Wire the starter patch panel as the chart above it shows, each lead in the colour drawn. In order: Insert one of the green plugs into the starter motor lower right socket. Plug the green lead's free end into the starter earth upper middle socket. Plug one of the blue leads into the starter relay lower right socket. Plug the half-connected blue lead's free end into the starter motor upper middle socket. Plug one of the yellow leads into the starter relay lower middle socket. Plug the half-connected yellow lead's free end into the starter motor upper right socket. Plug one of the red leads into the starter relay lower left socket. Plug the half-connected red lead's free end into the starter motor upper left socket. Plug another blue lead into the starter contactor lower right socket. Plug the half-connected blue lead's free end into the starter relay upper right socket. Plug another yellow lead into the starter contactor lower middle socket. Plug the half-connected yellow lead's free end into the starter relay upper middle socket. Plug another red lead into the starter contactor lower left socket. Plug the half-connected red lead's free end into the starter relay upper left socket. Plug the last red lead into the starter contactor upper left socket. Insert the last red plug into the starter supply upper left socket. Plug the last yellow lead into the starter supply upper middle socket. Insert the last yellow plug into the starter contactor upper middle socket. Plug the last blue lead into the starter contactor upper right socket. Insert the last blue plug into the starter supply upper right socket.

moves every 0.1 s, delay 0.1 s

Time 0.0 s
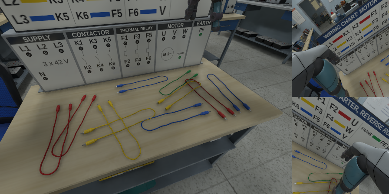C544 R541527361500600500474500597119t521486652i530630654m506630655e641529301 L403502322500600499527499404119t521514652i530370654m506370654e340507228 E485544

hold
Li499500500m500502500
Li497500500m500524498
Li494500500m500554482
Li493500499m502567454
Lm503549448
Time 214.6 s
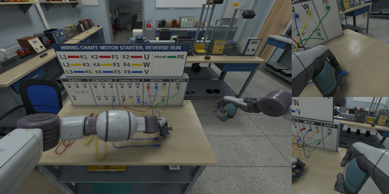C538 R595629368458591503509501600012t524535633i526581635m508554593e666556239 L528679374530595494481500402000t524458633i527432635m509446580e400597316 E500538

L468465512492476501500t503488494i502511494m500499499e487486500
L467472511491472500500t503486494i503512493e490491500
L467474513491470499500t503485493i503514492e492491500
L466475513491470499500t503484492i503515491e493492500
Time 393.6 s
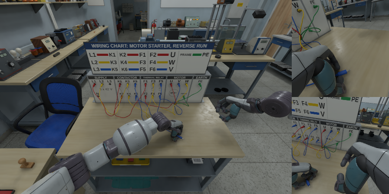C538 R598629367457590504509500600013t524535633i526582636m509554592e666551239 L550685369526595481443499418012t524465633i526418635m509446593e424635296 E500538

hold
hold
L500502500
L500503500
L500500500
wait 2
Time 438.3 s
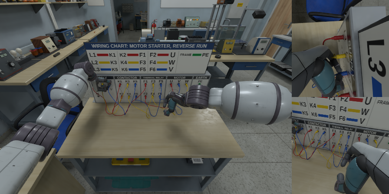C538 R524629378458591504509500600013t524535633i526582636m509554592e641557292 L426637449572549549552415508000t522456634i527432637m509444579e396605311 E500538

L498497510
L498497511
L499498512
L500502502500500500500
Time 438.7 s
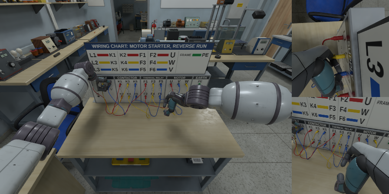C538 R524629378458591504509500600013t524535633i526582636m509554592e641557292 L426636450572549550552415509000t520456633i527431638m509444579e397605312 E500538

hold
hold
hold
hold
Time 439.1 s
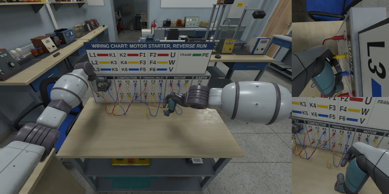C538 R524629378458591504509500600013t524535633i526582636m509554592e641557292 L426637449572548550551414509000t521456634i527432638m509444579e396605311 E500538

hold
L500501502
L500501500
R500499501
L499501499
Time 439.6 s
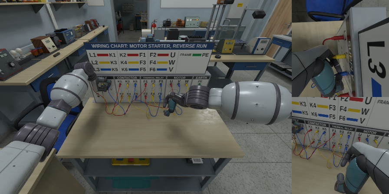C538 R524629378458591504509500600013t524535633i526582636m509554592e642557291 L426637449572548550551414508000t521456634i528432637m509444579e396606310 E500538

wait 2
L500501500t506476487
Lt505483491i503516488m500501503
L499500500t503497498i500500495m500502509
L497500497t503508501i498488498m500499510
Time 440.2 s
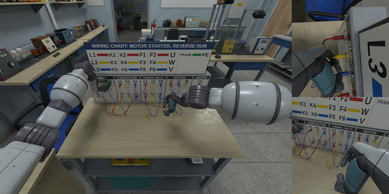C538 R524629378458591504509500600013t524535633i526582636m509554592e642557291 L426637448572548550551414508000t521457634i528432637m509445580e396606310 E500538

L492496489t503509501i498486498m500501510
L486492478500501501500t502510501i498486500m500500507
L479490466499506504500t500504499i499494500
L475490459499512507500t500500499i500500501
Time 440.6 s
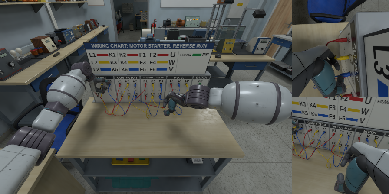C538 R524629378458591504509500600013t524535633i526582636m509554592e641557291 L422635442572549549553415508014t525466634i526417635m509446592e388609304 E500538

L477491463500521512500
L481494471501528517500i500502500
L485496477503531519500e473483491
L486497478504531519500
